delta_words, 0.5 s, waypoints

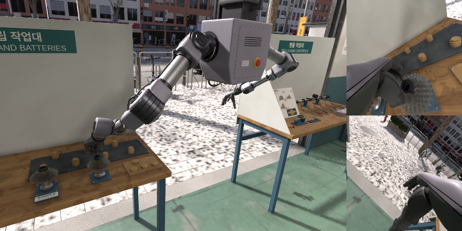R 457 464 1616, 0 100 0, -62 0 79, 96, tips 15 -12 123, 26 105 124, 5 106 125, -16 106 122, -40 102 103. L -363 549 932, 0 100 0, 71 0 -71, 33, tips 15 -23 124, 23 -71 125, 5 -71 125, -12 -42 56, -27 -38 51. Base. Camera 666, 1 33 94, 100 -3 0

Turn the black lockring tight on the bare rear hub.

R right 0 tipaway 0 L right 0 cw 35 close 15t502484496i499509498m500509497r500499500l500499499
